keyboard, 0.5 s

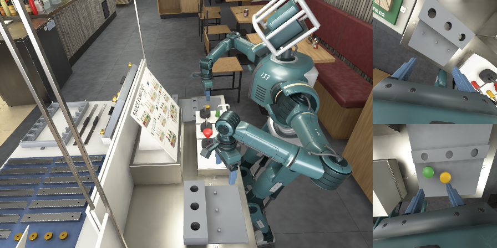R 78 776 1271, 0 100 0, -15 0 99, 55. L 98 662 581, 0 100 0, -34 0 94, 90. Base. Camera 913, -4 61 79, 100 6 0

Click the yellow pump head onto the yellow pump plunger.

R> d1 f53 w34 q4
